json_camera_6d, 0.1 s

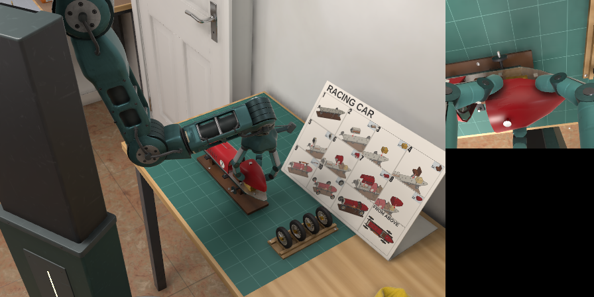R 94 61 1331, 0 79 61, -13 61 -79, 55, tips 0 -31 151, 26 15 151, -40 23 152. Base. Camera 997, -2 -78 -62
{"arm": {"position": [0.094, 0.061, 1.331], "rotation": [0.991, 0.077, -0.106, -0.131, 0.605, -0.785], "gripper": 0.055, "thumb": [0.000, -0.031, 0.151], "index": [0.026, 0.015, 0.151], "middle": [-0.040, 0.023, 0.152]}, "base": [0.000, 0.000, 0.000]}

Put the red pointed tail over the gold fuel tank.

{"arm": {"position": [0.094, 0.065, 1.335], "rotation": [0.991, 0.078, -0.106, -0.132, 0.605, -0.785], "gripper": 0.040, "thumb": [-0.001, -0.025, 0.149], "index": [0.017, 0.015, 0.149], "middle": [-0.021, 0.011, 0.146]}, "base": [0.000, 0.000, 0.000]}
